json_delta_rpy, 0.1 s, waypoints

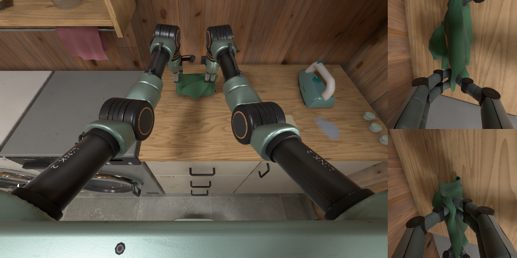R 741 -68 1016, 33 6 -94, -94 7 -33, 2, tips 0 -11 145, 12 8 146, -12 8 146. L 747 70 1016, 33 -6 -94, -94 2 -33, 2, tips 0 13 144, 12 -7 147, -12 -6 146. Base. Head 0 57. Camera 126 0 1529, 54 0 -84, 0 -100 0

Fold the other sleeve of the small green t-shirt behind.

{"right": {"position": {"x": 14.7, "y": -0.7, "z": 13.7}, "rotation": {"roll": 0.4, "pitch": -3.0, "yaw": 0.1}, "grip": 0.00, "thumb": {"thumb_x": 0.0, "thumb_y": 32.0, "thumb_z": -20.4}, "index": {"index_x": 0.0, "index_y": -25.3, "index_z": -13.8}, "middle": {"middle_x": 0.0, "middle_y": -24.5, "middle_z": -13.6}}, "left": {"position": {"x": 15.0, "y": -0.3, "z": 13.9}, "rotation": {"roll": -0.1, "pitch": -3.0, "yaw": 0.3}, "grip": 0.00, "thumb": {"thumb_x": 0.0, "thumb_y": -32.0, "thumb_z": -19.8}, "index": {"index_x": 0.0, "index_y": 26.4, "index_z": -15.4}, "middle": {"middle_x": 0.0, "middle_y": 25.5, "middle_z": -14.8}}, "base": {"forward": -0.1, "left": -0.1, "turn_left": 0.0}, "head": {"pan": 0.0, "tilt": -0.2}}
